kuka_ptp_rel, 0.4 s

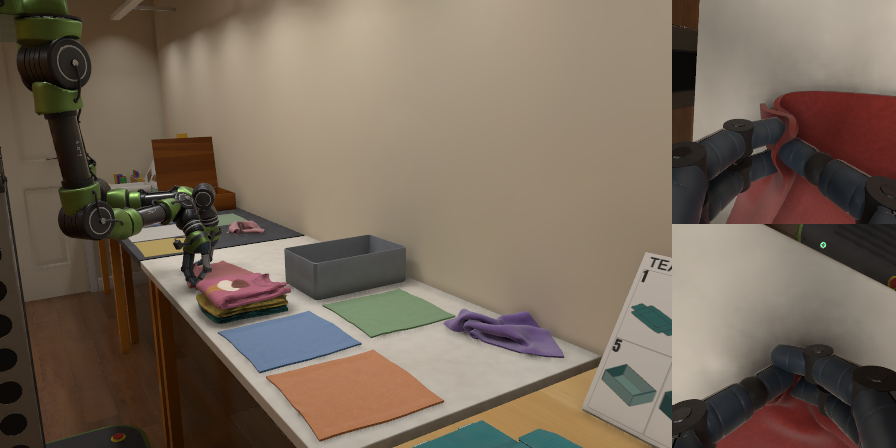R joints -35 0 91 -44 -102 -96, 400 -96 26, -13 -16 -98, -54 84 -7, 0, tips 0 -2 140, 12 1 142, -12 9 145. L joints -19 8 85 -8 -85 -155, 438 88 28, -50 0 -87, 86 13 -50, 0, tips 0 6 141, 12 -8 145, -12 -8 145. Torso joints 703. Base. Camera 2 -1717 538, 47 86 -21, 88 -48 -3

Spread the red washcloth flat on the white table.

R: PTP_REL {A1 -0.10, A2 -0.65, A3 1.70, A4 -0.15, A5 -0.81, A6 -0.67}
L: PTP_REL {A1 -1.14, A2 -3.79, A3 5.90, A4 -0.78, A5 -0.16, A6 1.12}
